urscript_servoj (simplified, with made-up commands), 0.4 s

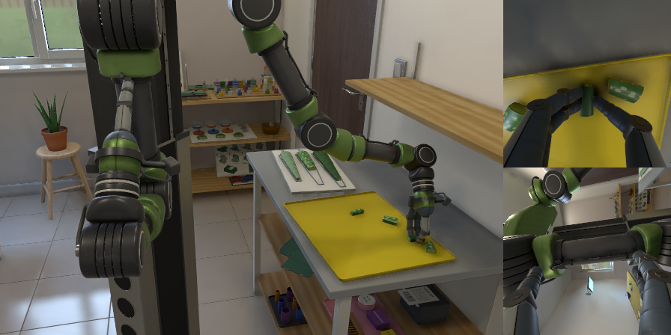R joints 54 -16 127 -2 111 1, 117 -263 1303, -57 81 14, -12 9 -99, 126, tips 0 -75 146, 12 74 147, -12 74 147. L joints 37 22 57 40 -85 78, 517 466 821, 0 0 -100, 53 -85 0, 14, tips 0 17 145, 12 -14 147, -12 -15 147. Torso joints 742. Base. Camera 638 -775 1530, -45 80 -39, 87 49 0
right: servoj([0.9483, -0.2786, 2.2171, -0.0316, 1.9319, 0.0157])
right: rq_move(0)
right: set_thumb([0.000, -0.075, 0.146])
right: set_index([0.012, 0.074, 0.147])
right: set_middle([-0.012, 0.074, 0.147])
left: servoj([0.6532, 0.3809, 0.9890, 0.6992, -1.4799, 1.3666])
left: rq_move(227)
left: set_thumb([0.000, 0.017, 0.145])
left: set_index([0.012, -0.014, 0.147])
left: set_middle([-0.012, -0.015, 0.147])
set_torso([0.742])
set_base([0.000, 0.000, 0.0000])

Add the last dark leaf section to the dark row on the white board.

left: servoj([0.6536, 0.3749, 1.0099, 0.6980, -1.4918, 1.3767])
left: rq_move(255)
left: set_thumb([0.000, 0.012, 0.143])
left: set_index([0.012, -0.010, 0.145])
left: set_middle([-0.012, -0.012, 0.145])
set_base([0.000, 0.000, -0.0001])
